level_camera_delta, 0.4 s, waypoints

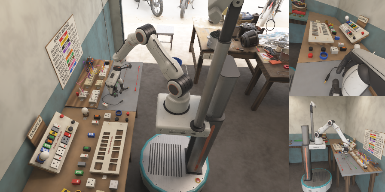R -204 1081 1093, 23 95 -20, -63 -1 -78, 8, tips 25 45 155, 25 88 157, 9 62 105, -14 57 94, -30 55 84. Base. Camera 1132, 0 71 71, 100 0 0

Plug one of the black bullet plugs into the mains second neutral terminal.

R493501489498448501499t500500500i500499500m500500500r500500499l500500500 B500500500
